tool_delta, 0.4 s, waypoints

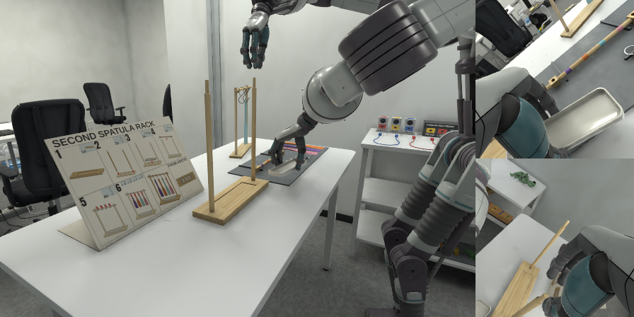R 62 -27 980, 0 100 -1, -51 0 -86, 29, tips 21 33 153, 33 83 154, 9 83 154. L 190 337 989, 0 100 -5, 78 -3 -62, 55, tips 22 -18 153, 30 -93 154, 5 -94 154. Base. Camera 420, 0 30 95, 100 1 0

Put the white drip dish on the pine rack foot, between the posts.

R500499500500500500501t500500500i500500500m500500500 L402497502500501498485t501482498i500511498m500506499 B500500500
